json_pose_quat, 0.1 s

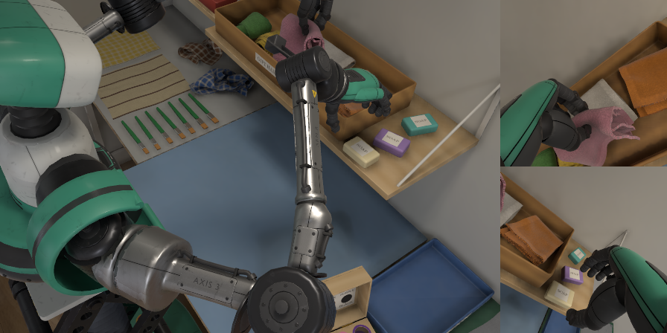R 499 -222 503, 21 -1 -98, 98 -1 21, 61, tips 15 9 124, 21 85 125, 4 85 125, -13 86 121, -28 88 109. L 611 36 505, -9 1 -100, -100 0 9, 8, tips 12 -38 123, 21 -59 125, 5 -62 125, -13 -58 122, -27 -59 109. Base. Camera -26 -653 1092, 38 55 -75, 83 -56 1
{"right": {"position": [0.499, -0.222, 0.503], "rotation": [0.077, 0.706, 0.700, 0.072], "gripper": 0.061, "thumb": [0.015, 0.009, 0.124], "index": [0.021, 0.085, 0.125], "middle": [0.004, 0.085, 0.125], "ring": [-0.013, 0.086, 0.121], "little": [-0.028, 0.088, 0.109]}, "left": {"position": [0.611, 0.036, 0.505], "rotation": [0.028, 0.705, -0.708, -0.034], "gripper": 0.008, "thumb": [0.012, -0.038, 0.123], "index": [0.021, -0.059, 0.125], "middle": [0.005, -0.062, 0.125], "ring": [-0.013, -0.058, 0.122], "little": [-0.027, -0.059, 0.109]}, "base": [0.000, 0.000, 0.000]}

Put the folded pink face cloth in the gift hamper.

{"right": {"gripper": 0.062, "middle": [0.004, 0.085, 0.126], "ring": [-0.013, 0.085, 0.121]}, "left": {"position": [0.625, 0.035, 0.497], "rotation": [0.031, 0.705, -0.708, -0.037], "gripper": 0.000, "thumb": [0.017, -0.057, 0.115], "index": [0.020, -0.049, 0.122], "middle": [0.004, -0.058, 0.123]}}
